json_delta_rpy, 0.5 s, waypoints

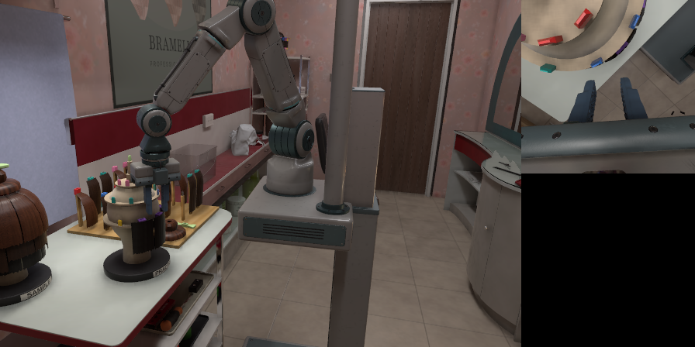R 360 295 1003, 5 -5 -100, -70 -71 0, 29. Base. Camera -76 1142 1355, 19 -94 -27, -98 -20 2

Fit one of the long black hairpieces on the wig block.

{"arm": {"position": {"x": 7.3, "y": -116.3, "z": 7.0}, "rotation": {"roll": 0.0, "pitch": 0.1, "yaw": 0.0}}, "base": {"forward": 0.2, "left": 0.0, "turn_left": 0.0}}
